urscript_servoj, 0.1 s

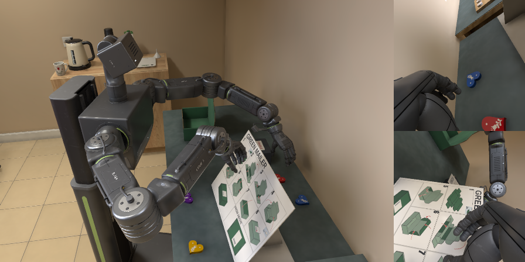R joints 96 58 -83 125 90 -56 -25, 468 -112 1029, 43 -4 -90, 7 100 -1, 30, tips 13 18 104, 17 60 105, 3 60 105, -10 61 102, -23 62 92. L joints 85 36 -96 71 99 -42 -19, 651 145 877, 4 0 -100, -67 75 -3, 73, tips 12 3 104, 18 -82 106, 3 -82 105, -11 -82 102, -23 -82 89. Torso joints 666. Base. Camera 467 -910 1662, -13 84 -53, 99 14 -3
servoj([1.6710, 1.0197, -1.4425, 2.1763, 1.5667, -0.9690, -0.4431]) # right
rq_move(161) # right
set_thumb([0.013, 0.018, 0.104]) # right
set_index([0.017, 0.060, 0.105]) # right
set_middle([0.003, 0.060, 0.105]) # right
set_ring([-0.010, 0.061, 0.102]) # right
set_little([-0.023, 0.062, 0.092]) # right
servoj([1.4916, 0.6299, -1.6828, 1.2401, 1.7321, -0.7387, -0.3249]) # left
rq_move(25) # left
set_thumb([0.012, 0.003, 0.104]) # left
set_index([0.018, -0.082, 0.106]) # left
set_middle([0.003, -0.082, 0.105]) # left
set_ring([-0.011, -0.082, 0.102]) # left
set_little([-0.023, -0.082, 0.089]) # left
set_torso([0.666])
set_base([0.000, 0.000, 0.0000])

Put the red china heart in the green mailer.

servoj([1.6710, 1.0206, -1.4423, 2.1778, 1.5667, -0.9687, -0.4426]) # right
set_thumb([0.013, 0.018, 0.105]) # right
servoj([1.4314, 0.5841, -1.6945, 1.1499, 1.7053, -0.7035, -0.2700]) # left
rq_move(26) # left
set_index([0.018, -0.081, 0.106]) # left
set_middle([0.003, -0.081, 0.105]) # left
set_ring([-0.011, -0.081, 0.103]) # left
set_base([0.000, 0.000, 0.0001])
